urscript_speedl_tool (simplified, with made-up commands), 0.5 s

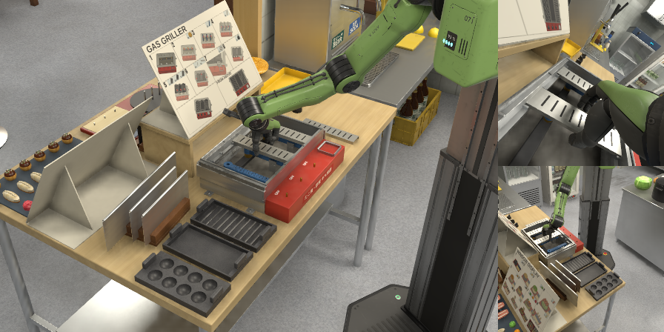R 45 1096 1567, -3 100 5, 56 -3 83, 55, tips 15 12 124, 24 82 125, 6 82 126, -10 42 61. Base. Camera 2008, 0 60 80, 100 0 0

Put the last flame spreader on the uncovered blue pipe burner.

speedl(in_tool([-0.020, 0.068, -0.057, -0.06, 0.05, -0.27]), a=5)
rq_move(96)
set_thumb([0.000, -0.004, 0.000])
set_index([0.000, 0.006, 0.000])
set_middle([0.000, 0.004, 0.000])
set_ring([0.000, -0.001, 0.006])
set_base([0.000, 0.000, 0.000])
